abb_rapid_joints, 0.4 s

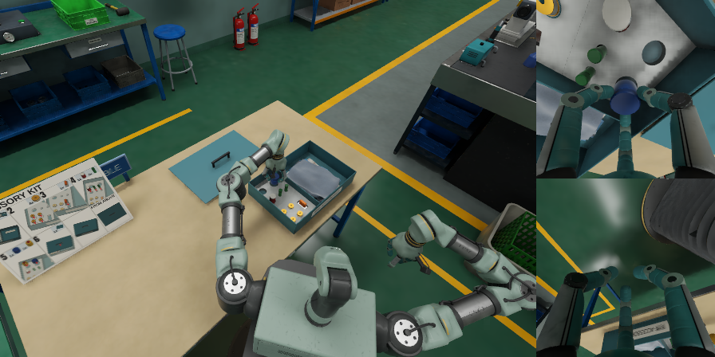R joints 98 64 -76 136 -118 128 119, 330 -282 149, 0 0 -100, 1 100 0, 27, tips 0 -21 146, 19 11 147, -19 11 147. L joints 87 24 -76 56 -141 119 114, 651 223 75, 4 -1 -100, -55 84 -3, 39, tips 0 27 147, 24 -13 146, -25 -15 146. Torso joints 261. Base. Camera -182 113 1062, 63 11 -77, 23 -97 5
T_ROB_R: MoveAbsJ [98.5,64.2,-76.1,135.9,-117.6,127.6,119.1], vmax, fine, tool0;
T_ROB_R: g_MoveTo 26.7;
T_ROB_R: Set_thumb [0.0,-20.9,146.5];
T_ROB_R: Set_index [18.5,10.5,146.6];
T_ROB_R: Set_middle [-18.9,11.0,146.9];
T_ROB_L: MoveAbsJ [87.0,24.4,-75.8,56.5,-141.2,119.2,113.6], vmax, fine, tool0;
T_ROB_L: g_MoveTo 39.5;
T_ROB_L: Set_thumb [0.0,26.7,146.9];
T_ROB_L: Set_index [24.1,-13.5,146.2];
T_ROB_L: Set_middle [-24.7,-14.9,146.4];
Set_torso [260.6];
Set_base [0.0,0.0,0.0];

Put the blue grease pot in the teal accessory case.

T_ROB_R: Set_thumb [0.0,-20.7,146.5];
T_ROB_R: Set_index [18.7,10.5,146.6];
T_ROB_R: Set_middle [-18.8,11.0,146.9];
T_ROB_L: MoveAbsJ [86.2,24.4,-75.6,56.2,-141.3,118.4,113.7], vmax, fine, tool0;
T_ROB_L: g_MoveTo 24.1;
T_ROB_L: Set_thumb [0.0,22.3,145.6];
T_ROB_L: Set_index [18.7,-10.6,144.2];
T_ROB_L: Set_middle [-18.7,-11.7,144.5];
